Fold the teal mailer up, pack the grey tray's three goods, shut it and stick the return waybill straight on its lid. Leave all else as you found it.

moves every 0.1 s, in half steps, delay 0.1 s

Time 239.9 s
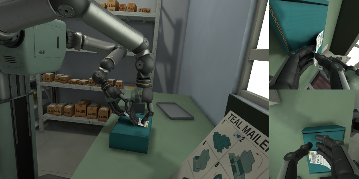C513 R514573411500600500401500516005t500488644i523511646m500511646r477512645e454470376 L499577441566563459562424483000t500509644i523494646m500494646r477494645e477505542

R497498501t500495502i500502501m500502501r500501501
R497498501r500501501 L496496499
hold
Rt500498501
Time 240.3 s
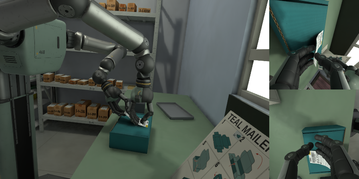C513 R514573412500600500401500516004t500489644i523511646m500510646r477511646e454470377 L499577441566563459562424483000t500509644i523494646m500494646r477494645e477505542

hold
R500502517
R506508545
R508512566
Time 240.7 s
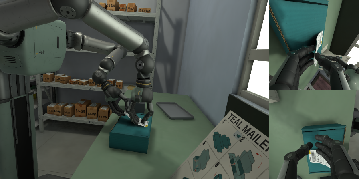C513 R515573414500600500401500516006t500487645i523511646m500511646r477512647e455470378 L499577440566563459562424483000t500509644i523494646m500494646r477494645e477505542

R510512573
R508514572
R509514570499500497500
R506522556
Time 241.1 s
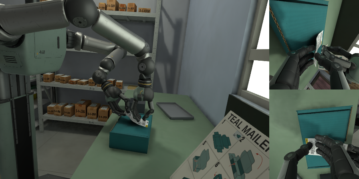C513 R517577430499600500401499516007t500487645i523511646m500511646r477512647e458474390 L499577441566563459562424483000t500509644i523494646m500494646r477494645e477505542

R502532529
R499536508
R498530499
R499518497
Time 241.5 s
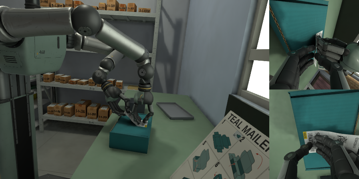C513 R518583437500600500401500516006t500488644i523511646m500511646r477512646e460480398 L499577441566563459562424483000t500509644i523494646m500494646r477494645e477505542

R494514498
Li500501500m500504498
Lt500497499
Rt500498501m500501500 Lt500498500
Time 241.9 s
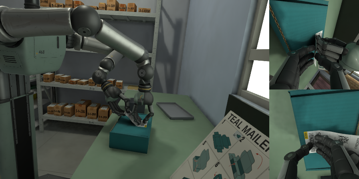C513 R518583436501600500401501516005t500488644i523511646m500511646r477512646e460481398 L499577441566563459562423483000t500509644i523494646m500494647r477494645e477505542

Rt500498502 Lt500499500m500502499
Rt500497502m500501501 Lt500501500i500499500m500500501
Ri500501501r500499501 Lm500499500r500499500
Lt500501500i500498500m500499500
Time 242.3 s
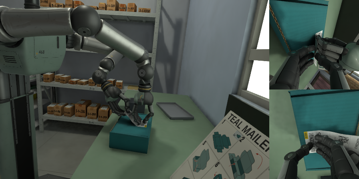C513 R519583436501600500401501516005t500488644i523511646m500511646r477512646e460481398 L499576441566563459562423483000t500510645i523495646m500493647r477494645e477505542

Rt500496502 Lt500502500i500498500m500498500r500498500
Rm500501500 Li500498500r500498500
Rt500496502i500501500 Lt500505500i500494500m500494499r500494500
Lt500509500i500490501m500488499r500491501
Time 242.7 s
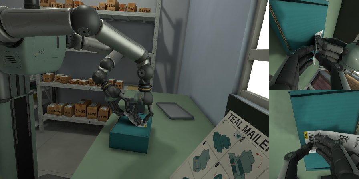C513 R518583437501600500401501516006t500488644i523511647m500511647r477511647e460481398 L499576441566563459562423483002t500511645i523492646m500491647r477492646e477505542

Lt500507500m500488499r500491501
Lt500505500m500490499
Rt500495503 Li500497500r500496500
Lm500500501
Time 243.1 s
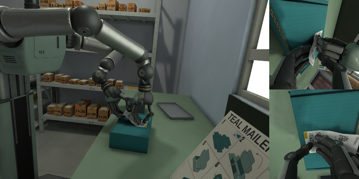C513 R518583436501600500401501516006t500488644i523511646m500512647r477511647e460481398 L499577440566563459562423483022t500518645i523483647m500479646r477483647e477505542

L491500501499500502500m500503501
L481502503500500504500m500504500
Rt500494503 L468502504501502509500m500503500
R494514498t500493503r500501500 L455498504502502512500r500501499
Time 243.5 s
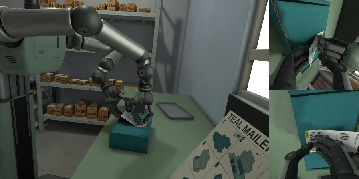C513 R519583437501600500401501516005t500489644i523512647m500512647r477510647e460481398 L497577441565564459564425483021t500519645i523482647m500480647r477480647e477506542

Rt500492503 L448492505502502512500
Rt500491503 L448486505501500513500m500501500r500501499
Rr500501500 L461476517504500517500r500501499
Rm500500501 L485466533505498519500
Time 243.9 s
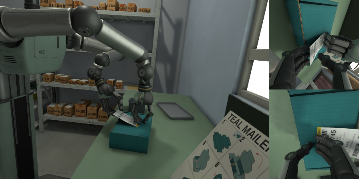C513 R518583437501600500401501516005t500489645i523512646m500512646r477511646e460481398 L487575443558570459570431482020t500519645i523482647m500482647r477482646e478508539

Rt500491503 L510464556505496519500
L526472575506494517500
Rt500490503 L534480587505494515500
L538484588506494513500e455472596
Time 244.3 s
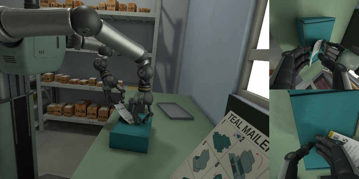C513 R518583437501600500401501516005t500488644i523512646m500511647r477512646e460481398 L490569456550579464579442482020t500519645i523482647m500482647r477482646e475501549

L538484584506494513500
Rt500490503m500501500 L538482584506494513500
Rt500490504 L537484586506494513500r500500501
L539482587506494513500
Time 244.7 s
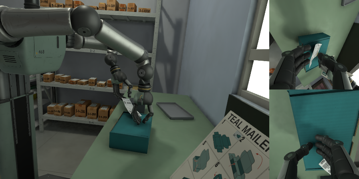C513 R518584437501600500401501516006t500488644i523512646m500511646r477512646e460481398 L498566476543585469585451484020t500519645i523482647m500482647r477482646e465496569

Rt500489504 L530486566504494510500
L514494529r500501500
hold
hold
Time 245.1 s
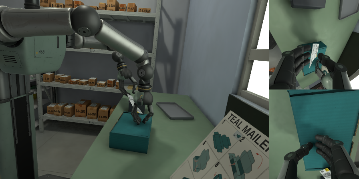C513 R518584437501600500401501516006t500488644i523512646m500511646r477512646e460481398 L502564487539588472589456485020t500519645i523482647m500482647r477482647e457494578

hold
Rt500488504
hold
L501500496
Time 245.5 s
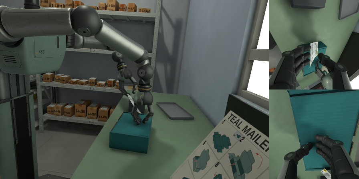C513 R518584437501600500401501516006t500488644i523512646m500511646r477512646e460481398 L502564487539588472589456485020t500519645i523482647m500482647r477482647e457494578

Lr500500499
hold
hold
hold
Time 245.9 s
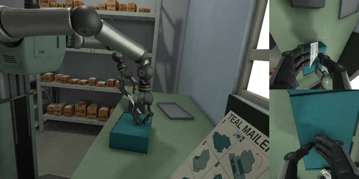C513 R518584437501600500401501516006t500488644i523512646m500511646r477512646e460481398 L503564487539588472589456485020t500519645i523482647m500482647r477483646e458494578

R498488495 L497502501493490501500
R497464492499498502500t500488505m500501501 L495504502484480502500
R497452486502490501500t500497501 L491504505480480503500
R493458480503482499500t500506498m500499500 L490502504476486501500r500499501
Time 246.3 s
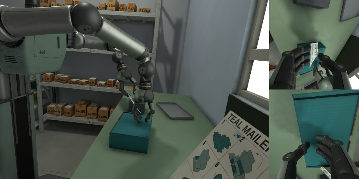C513 R519579436500600500401500515017t500478648i523512646m500512647r477512646e460479398 L503565487540586469590457497020t500519645i523482647m500482647r477482646e455495580

R492470471503474497500t500509497m500499499 L493504501471496502500
R494482465504468495500e491474468 L498506499468504500500
R498490462504466495500 L502506501467512497500
R498490462504464495500 L504506500467518496500
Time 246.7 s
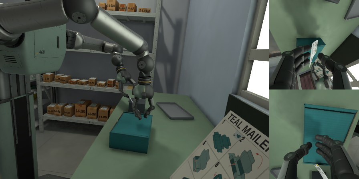C513 R518574430503600502400503494008t500485646i523512646m500511646r477512646e458472390 L502566488540578452590458508020t500519645i523482647m500482647r477481647e444498589

R496488462504464495500 L504504500468520494500
R496490462506464496500 L503504497468520494500r500501500
R497490460506464496500e490502460 L503504497472522495500
R497490460504464495500e491504462 L503506497474522494500
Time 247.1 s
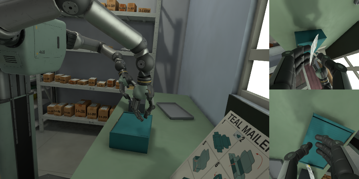C513 R518572422505600507406507467007t500486645i523512646m500511646r477512646e455467381 L503567487534562430590456505020t500519645i523482647m500482647r477482647e433500595

R497492460504466495500e491504464 L503504497478520491500
R496490462504466495500e490504466 L501502496482518491500r500500499
R493490463504464495500e489504468 L499500497490512494500
R496488462504464495500e490504470
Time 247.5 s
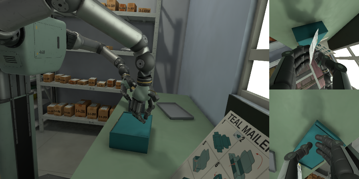C513 R518570414506599512418511443007t500486645i523512646m500511646r477512646e452467372 L504568487526549417587452499020t500519645i523482647m500482647r477482646e432502595

R496490462504464495500e491506473
R496490462504464495500e490502477
R496490462503466497500e491506479
R498490462503466497500e490508477 Lr500500501
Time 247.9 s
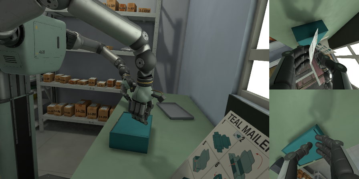C513 R517568406505599516437516424007t500486645i523512646m500511646r477512646e449467365 L504568487526548416587451499020t500519645i523482647m500482647r477482646e432502595

R498490462504464495500e492504482
R495490464504466495500e493504484
R496494477503480497500
hold
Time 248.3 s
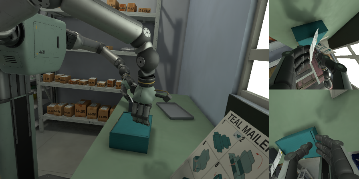C513 R517566398504598520458520411007t500486645i523512646m500511646r477512646e446468360 L504568487526549417587451499020t500519645i523482647m500482647r477482647e432502595

L498498499
hold
hold
hold
